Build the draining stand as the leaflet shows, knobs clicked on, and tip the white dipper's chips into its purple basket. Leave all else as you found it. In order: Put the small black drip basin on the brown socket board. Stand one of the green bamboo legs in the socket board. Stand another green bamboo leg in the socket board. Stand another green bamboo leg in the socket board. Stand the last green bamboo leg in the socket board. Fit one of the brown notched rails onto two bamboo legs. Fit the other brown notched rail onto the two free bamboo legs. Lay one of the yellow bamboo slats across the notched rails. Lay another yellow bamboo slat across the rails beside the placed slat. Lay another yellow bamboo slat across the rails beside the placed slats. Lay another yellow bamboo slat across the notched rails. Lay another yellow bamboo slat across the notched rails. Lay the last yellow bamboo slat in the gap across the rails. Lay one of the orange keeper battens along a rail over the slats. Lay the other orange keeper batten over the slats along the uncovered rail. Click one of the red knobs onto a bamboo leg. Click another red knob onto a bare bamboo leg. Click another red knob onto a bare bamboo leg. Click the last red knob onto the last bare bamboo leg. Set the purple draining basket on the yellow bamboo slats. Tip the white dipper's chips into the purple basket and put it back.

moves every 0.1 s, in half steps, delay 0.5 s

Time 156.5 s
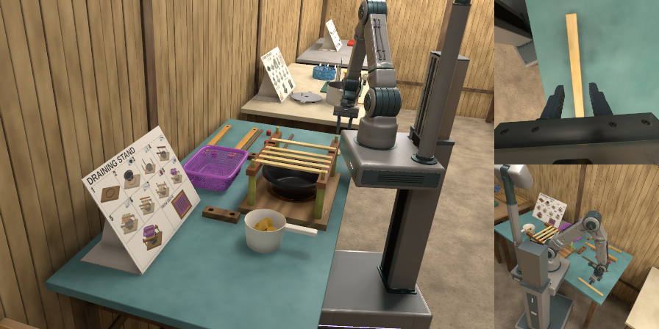C526 R616686715494598483406500534038e623546695

R500500500
hold
R500498500500500500462
hold
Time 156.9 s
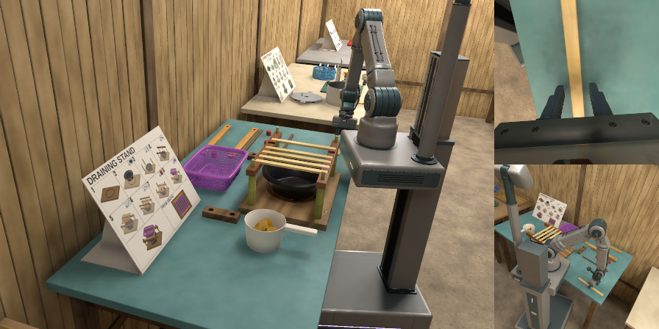C526 R616696715494599484406499534038e623553702

hold
hold
R499496498
R492476497500498500500
R481454493500494500500e494464466
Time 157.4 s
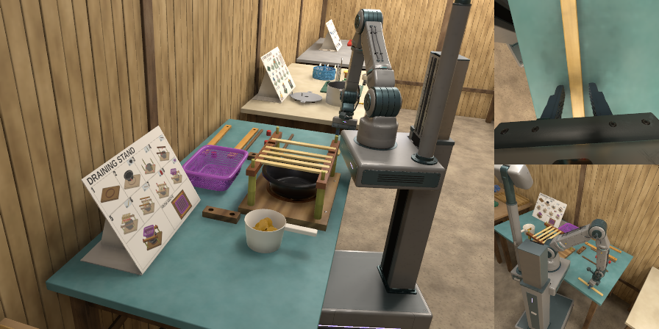C526 R616696715494599484406499534019e623553702

R454442484500484500500
R427440474500474500500
R407444464500468500500
R402450455500466500500
R406454450498466501500
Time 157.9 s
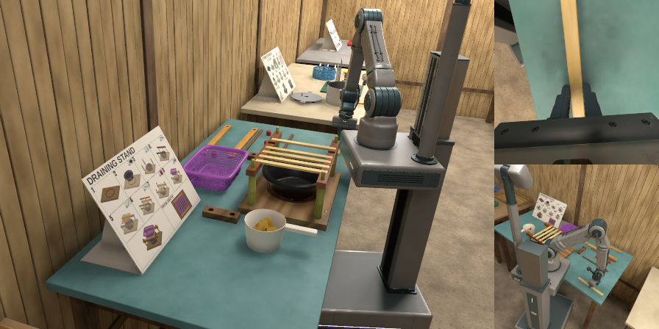C526 R615693715494599484406499533019e622549698

R409454444497466500500
R414454437500466500500
R417454432500464500500
R423454427500464500500
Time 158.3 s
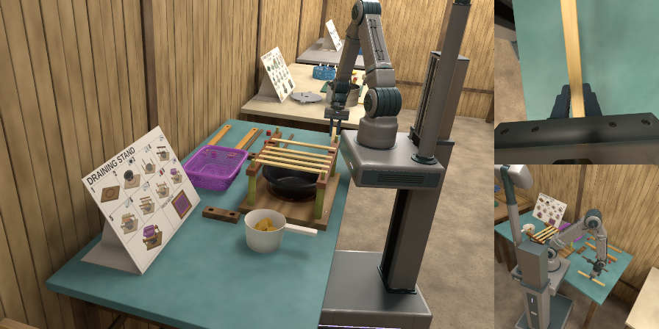C526 R600681709497599484401499515019e612540686

R426454424500466500500
R430454420500466500500
R435452413498466501500
R441452411498466501500
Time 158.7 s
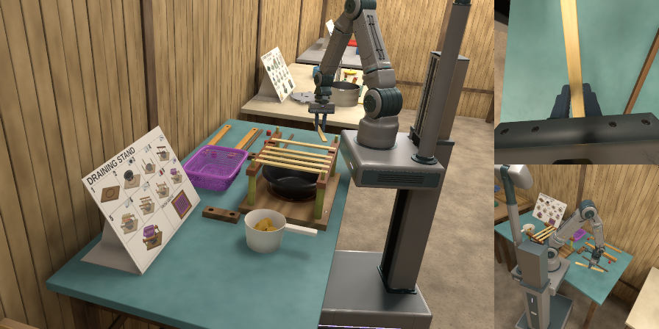C526 R581671697501599484400500490019e604534674

R447454408498464501500
R453454406499464498500
R457454402499464498500
R464452398500466500500
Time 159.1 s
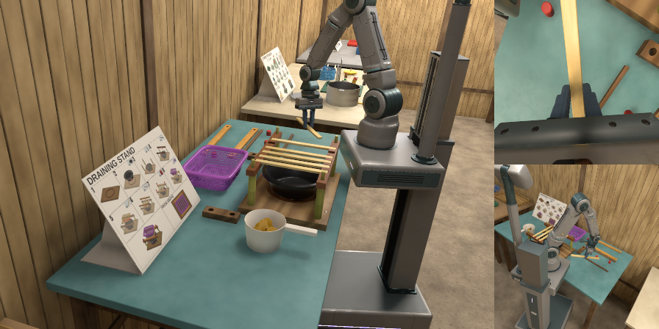C526 R566662681506599485406500466019e601529660

R472452397498466501500
R477456395498464501500
R483462393500462500500
R491474389500462500500
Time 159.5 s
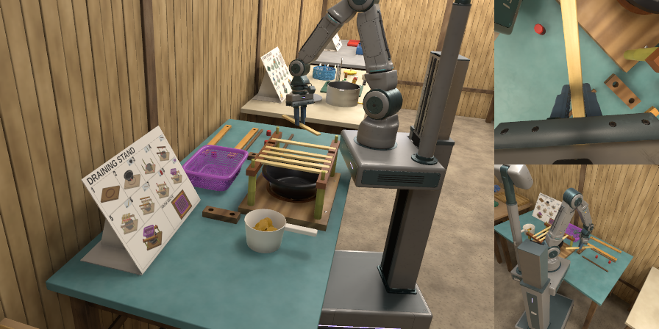C526 R556652662510599486418500443019e603526649

R499484387499462498500
R506492388497462500500
R512494392497462500500e495502486
R513496414500470500500e495502491
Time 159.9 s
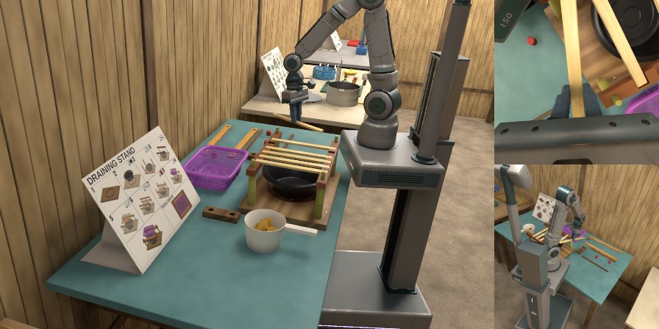C526 R551643640512599489435500424019e606523639

R511496443500480500500
R506498471498490501500
hold
hold
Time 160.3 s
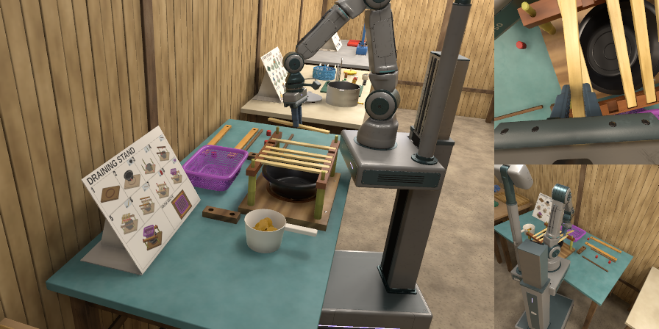C526 R551640617515599493457500410019e606523634

R498500501499500498500
R500500500
hold
R500504500503500500500
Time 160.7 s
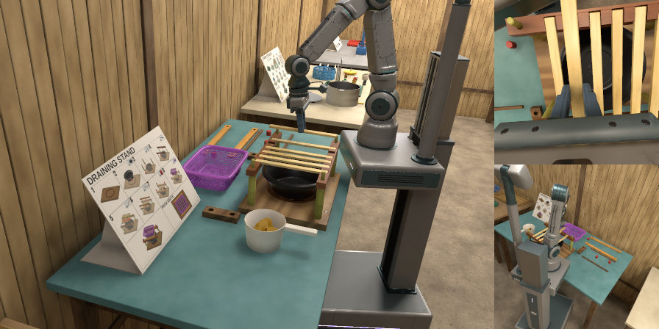C526 R553639606515599495470500405019e606523633

R500522500513500497500
R498544501523500493500
R498560501526500490500
R498560501526500490500
